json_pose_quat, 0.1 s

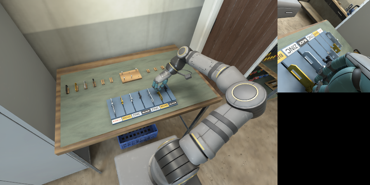R 412 -114 60, -1 8 -100, -1 100 8, 1, tips 13 33 105, 20 48 105, 6 45 105. Base. Camera 10 134 623, 58 -20 -79, -32 -95 0
{"arm": {"position": [0.412, -0.114, 0.060], "rotation": [0.005, 0.005, -0.999, -0.041], "gripper": 0.001, "thumb": [0.013, 0.033, 0.105], "index": [0.020, 0.048, 0.105], "middle": [0.006, 0.045, 0.105]}, "base": [0.000, 0.000, 0.000]}

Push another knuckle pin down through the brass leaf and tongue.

{"arm": {"position": [0.414, -0.111, 0.068], "rotation": [0.005, 0.004, -0.999, -0.041], "gripper": 0.006, "thumb": [0.013, 0.030, 0.105], "index": [0.020, 0.051, 0.105], "middle": [0.006, 0.048, 0.105]}}
